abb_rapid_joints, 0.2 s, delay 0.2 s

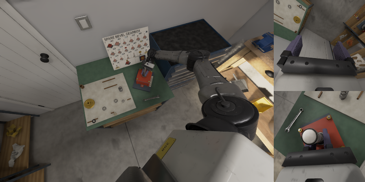R joints 45 57 -69 67 -55 78 -114, 466 -397 947, -19 72 -66, 97 26 0, 22. L joints -23 135 28 92 130 -87 21, 487 394 1432, 0 0 -100, 0 100 0, 94. Torso joints 584. Base. Head -45 68. Camera 201 -41 1628, 27 -27 -93, -71 -71 0
T_ROB_R: MoveAbsJ [44.6,57.4,-68.9,67.0,-55.4,77.7,-113.8], vmax, fine, tool0;
T_ROB_R: g_MoveTo 22.4;
T_ROB_L: MoveAbsJ [-23.2,134.9,28.3,91.8,130.4,-86.6,21.0], vmax, fine, tool0;
T_ROB_L: g_MoveTo 94.0;
Set_torso [584.4];
Set_base [0.0,0.0,0.0];
Set_head [-44.9,68.0];

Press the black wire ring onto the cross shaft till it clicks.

T_ROB_R: MoveAbsJ [44.6,58.3,-69.0,68.7,-56.1,76.9,-112.8], vmax, fine, tool0;
T_ROB_R: g_MoveTo 13.0;
T_ROB_L: MoveAbsJ [-23.1,134.9,28.3,91.7,130.5,-86.8,20.9], vmax, fine, tool0;
Set_torso [583.0];
Set_base [0.1,-0.2,0.0];
